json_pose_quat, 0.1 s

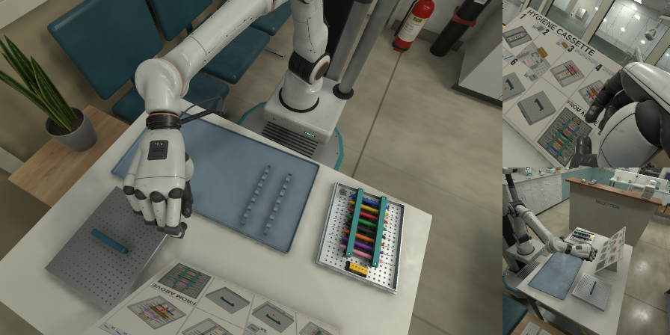R 775 -29 149, 41 32 -85, 77 37 52, 10, tips 24 45 155, 25 90 157, 9 62 105, -14 57 94, -30 55 84. Base. Camera 853 142 682, -43 -18 -88, -45 89 4
{"arm": {"position": [0.775, -0.029, 0.149], "rotation": [0.098, 0.500, 0.822, 0.253], "gripper": 0.010, "thumb": [0.024, 0.045, 0.155], "index": [0.025, 0.090, 0.157], "middle": [0.009, 0.062, 0.105], "ring": [-0.014, 0.057, 0.094], "little": [-0.030, 0.055, 0.084]}, "base": [0.000, 0.000, 0.000]}

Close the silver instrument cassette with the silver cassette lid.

{"arm": {"position": [0.807, -0.081, 0.146], "rotation": [0.108, 0.582, 0.779, 0.206], "index": [0.025, 0.089, 0.156], "little": [-0.030, 0.056, 0.083]}}
